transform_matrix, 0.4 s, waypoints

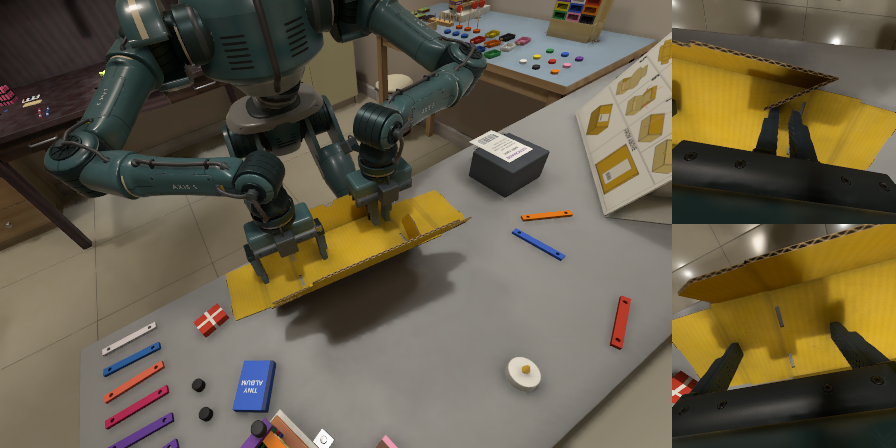R 479 -105 720, 1 0 -100, -2 100 0, 109. L 451 91 730, -4 0 -100, -4 100 0, 14. Base. Camera 873 -94 1198, -68 15 -72, 35 93 -14
right matrix: -1.000 -0.024 0.012 0.479 -0.024 1.000 0.000 -0.105 -0.012 0.000 -1.000 0.720; gripper: 0.109
left matrix: -0.998 -0.036 -0.044 0.451 -0.036 0.999 -0.002 0.091 0.044 -0.001 -0.999 0.730; gripper: 0.014
base: 0.000 0.000 0.000

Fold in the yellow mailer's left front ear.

right matrix: -1.000 -0.024 0.002 0.476 -0.025 0.999 -0.021 -0.107 -0.002 -0.021 -1.000 0.698; gripper: 0.110
left matrix: -0.998 -0.037 -0.045 0.431 -0.037 0.999 -0.003 0.072 0.045 -0.002 -0.999 0.728
